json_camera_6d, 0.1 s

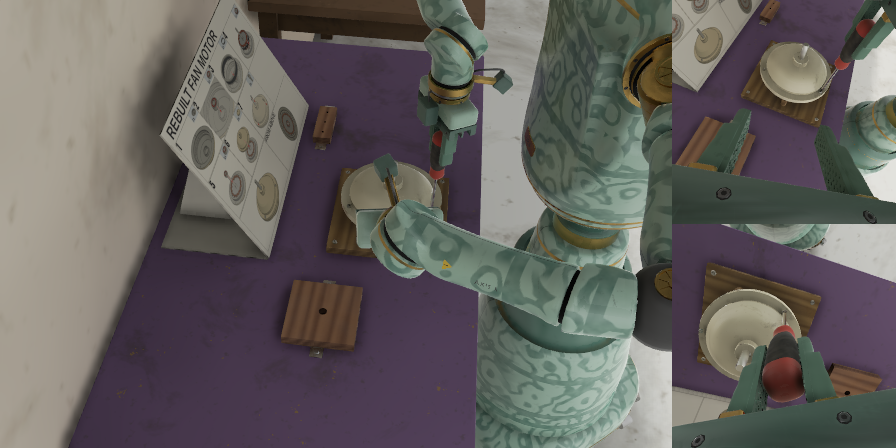R 173 -120 1309, -1 68 73, 37 68 -63, 26. L 80 -8 1143, -3 -12 99, 100 -3 3, 60. Base. Camera 1090, 0 -68 -73
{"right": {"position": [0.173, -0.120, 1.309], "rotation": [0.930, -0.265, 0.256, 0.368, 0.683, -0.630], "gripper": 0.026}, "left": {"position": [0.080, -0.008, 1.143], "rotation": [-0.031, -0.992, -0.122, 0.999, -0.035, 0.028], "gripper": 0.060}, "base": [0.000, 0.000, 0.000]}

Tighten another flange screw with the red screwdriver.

{"right": {"position": [0.173, -0.117, 1.309], "rotation": [0.988, 0.118, -0.100, -0.155, 0.725, -0.671], "gripper": 0.000}, "left": {"position": [0.079, -0.007, 1.143], "rotation": [-0.031, -0.992, -0.122, 0.999, -0.034, 0.027], "gripper": 0.060}, "base": [0.000, 0.000, 0.000]}
